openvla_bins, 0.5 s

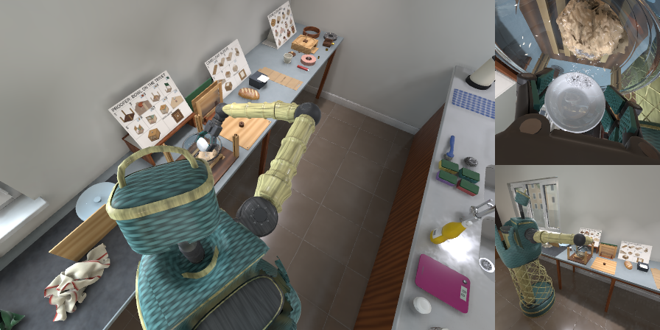R -254 -115 1327, -51 81 28, 72 58 -38, 86. Base. Camera 1237, 2 -56 -83

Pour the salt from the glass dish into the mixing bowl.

133 121 125 109 113 138 183 128 128 128
